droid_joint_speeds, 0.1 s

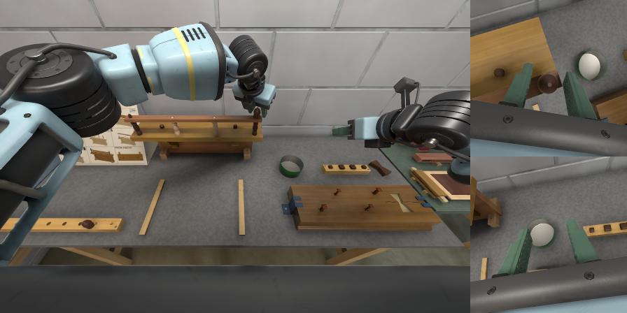R joints 80 72 -53 129 -126 72 51, 507 -322 1116, 74 6 -67, 8 -100 0, 46. L joints 121 2 -100 66 -92 63 37, 619 -76 1114, 45 -24 -86, -51 -86 -2, 41. Torso joints 478. Base. Head 0 47. Camera 142 0 1399, 68 0 -73, 0 -100 0

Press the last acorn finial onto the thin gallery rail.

[0.00, 0.00, 0.00, 0.01, 0.00, 0.01, 0.01, 0.58, 0.15, 0.11, 0.08, 0.18, 0.07, 0.13, 0.05, 0.63, 0.000, 0.000, 0.000, 0.00, 0.00, 0.00]
